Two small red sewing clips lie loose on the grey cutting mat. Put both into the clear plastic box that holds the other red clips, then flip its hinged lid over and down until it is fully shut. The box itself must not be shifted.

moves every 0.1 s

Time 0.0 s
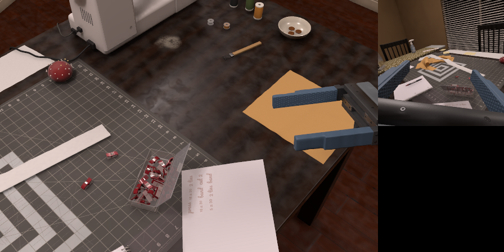C550 R538636361401507492494531595128e617534328

R500500500500500500460
R496502500500498500460
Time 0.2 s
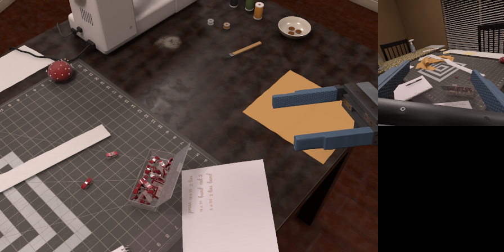C550 R538636361401507491494531595128e617534328

R491504501500496499460
R481509503501492498460
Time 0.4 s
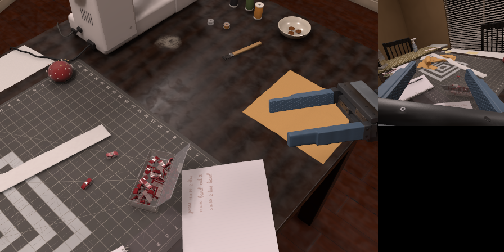C550 R535637361401508488491531595092e616534329

R473513504502488496460
R465518505503484495460
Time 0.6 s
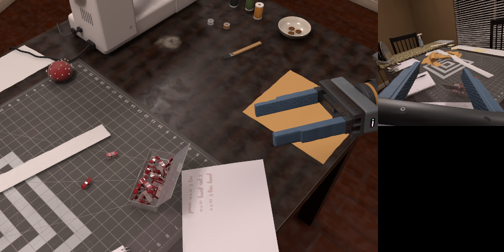C550 R529641362403511478482530594088e612537332

R461519504504483495460
R458521505505483494460
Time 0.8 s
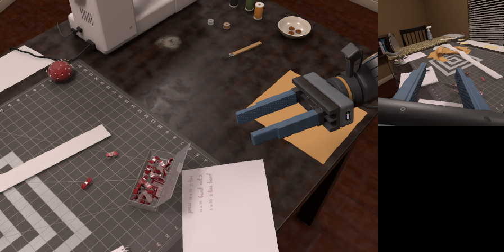C550 R520645363407515466471528591050e606541337

R456521505506483494474
R456522506507484493500
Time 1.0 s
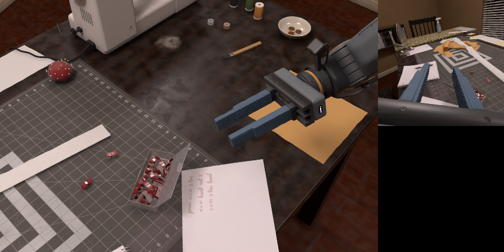C550 R511649364413521455460526588048e599546341

R454523506507484493500
R453522505508485494500
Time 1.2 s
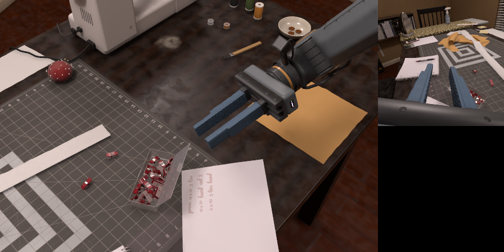C550 R501654365421528446451523584035e592551344

R453523506509487494500
R453523506511488494500
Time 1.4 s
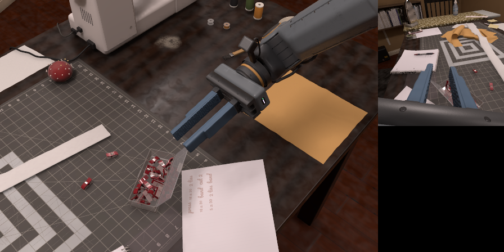C550 R491659366428535441444520580035e584557346

R454523506511488494500
R453524506512489494500
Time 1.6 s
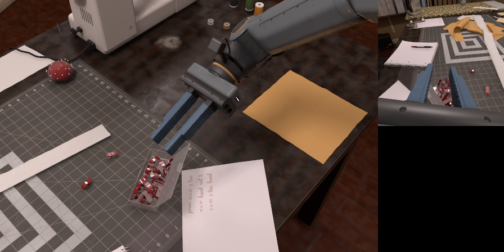C550 R481664367435543437437517576035e577563347

R453524506512491494500
R452523506513492495500
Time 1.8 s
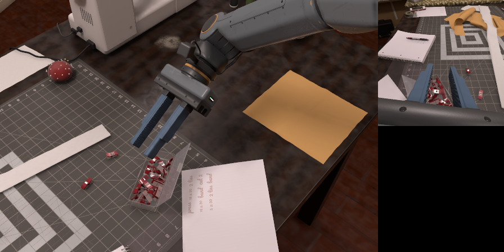C550 R470669368442552437433513573035e570570347

R452524507513493496500
R453524506513494496500
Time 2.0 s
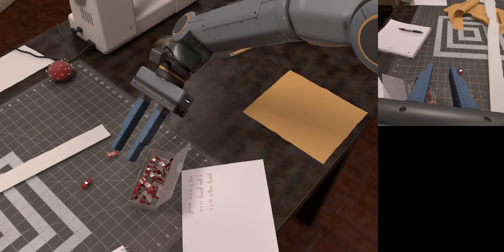C550 R460674369447559439429508570035e563577347

R451525506514494497500
R456525504513495497500
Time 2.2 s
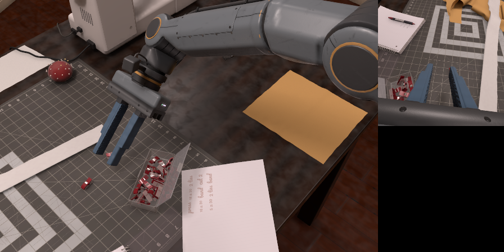C550 R450679370452566443426503567035e557585346

R464527502512497497500
R476525499509499497500
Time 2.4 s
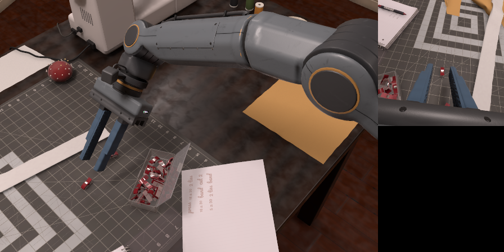C550 R443685370455572447424500565035e551593345

R487519497505499497500
R494512498
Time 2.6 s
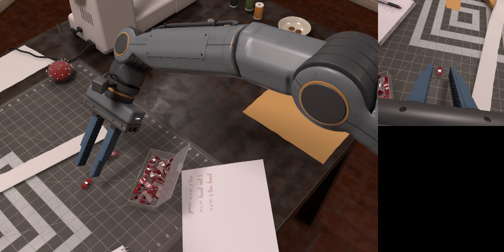C550 R441689369457574448424501564035e549597344

hold
hold
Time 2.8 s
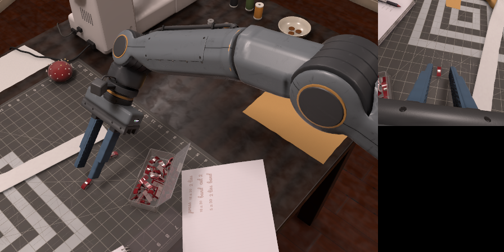C550 R441689369457574448424500565035e548598343

hold
R500501500501500500500
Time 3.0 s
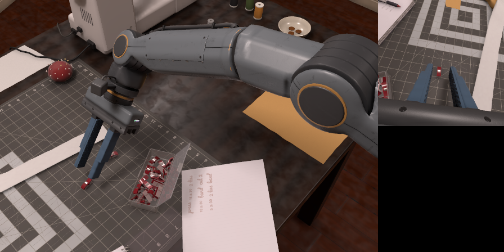C550 R441689369457574449424500565035e548598343

R498505496
R495510491
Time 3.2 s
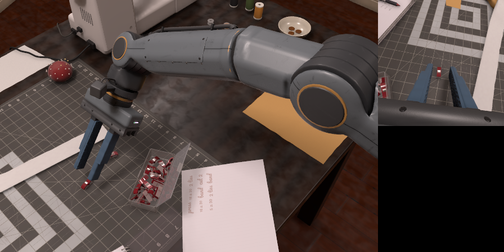C550 R440691368457574449424500565035e548598343

R495514491
R496514493
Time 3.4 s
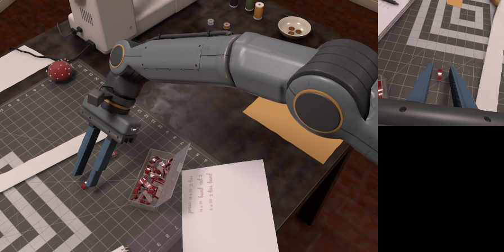C550 R439694366457574449424500565035e547599342

R497511496
R498509497
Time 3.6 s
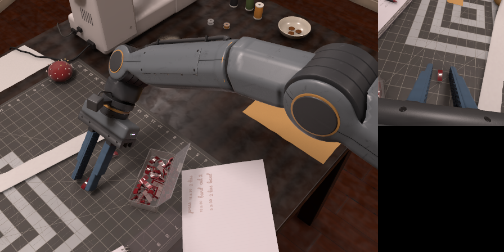C550 R439696365457574449424500565035e546601342

hold
hold
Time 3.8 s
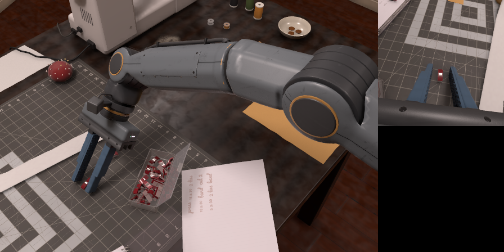C550 R439697365457574449424500565035e546602342

hold
R500500500500500500474
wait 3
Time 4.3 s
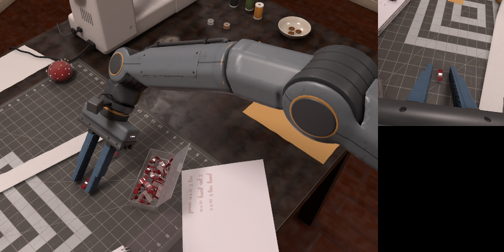C550 R438697365457574449424500565035e546602342

hold
hold
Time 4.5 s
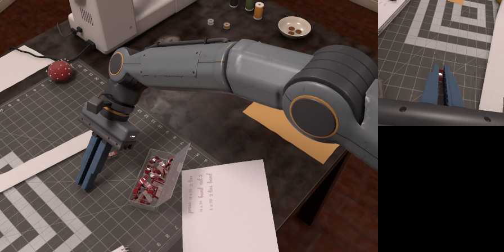C550 R438697365457574449424500565009e546602342

hold
hold
R500500500500500500497
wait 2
R501492500500501500500
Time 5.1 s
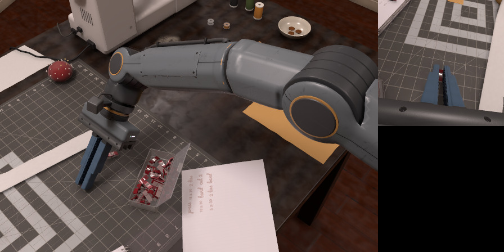C550 R438697365457574449424500565009e546602342

R503484500500503501500
R510477500499507502500
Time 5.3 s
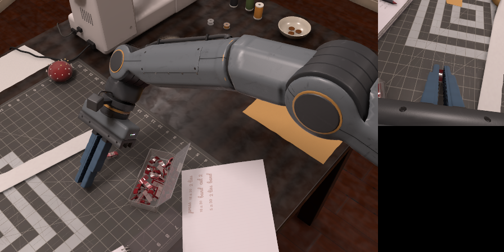C550 R439694365455574450425499566009e547598341

R519476500498511501500
R529480500497514500500
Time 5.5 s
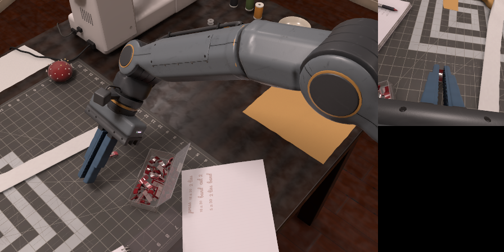C550 R442689365451573453430499572009e550587340

R534486500497517500500
R537491500498518499500
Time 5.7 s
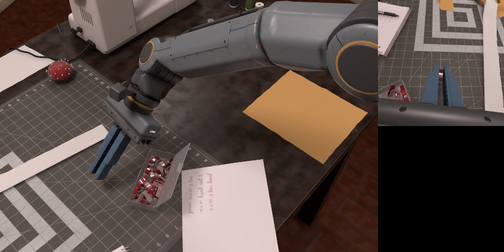C550 R449686365445572457440501580009e556576339

R538491499499518498500
R538493499500517498500
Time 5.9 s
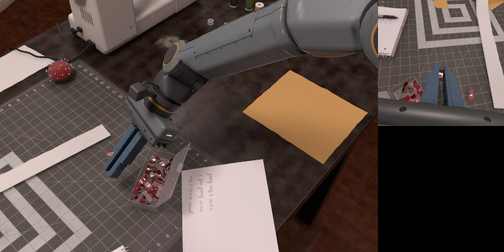C550 R457684366440572465451502587009e562566336

R538494499502517497500
R534496500503515497500
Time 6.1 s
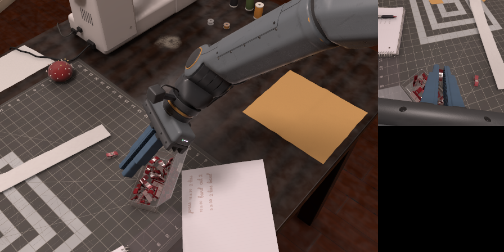C550 R465683365437573473463502593009e567558333

R526500500503513497500
R516506500502509497500
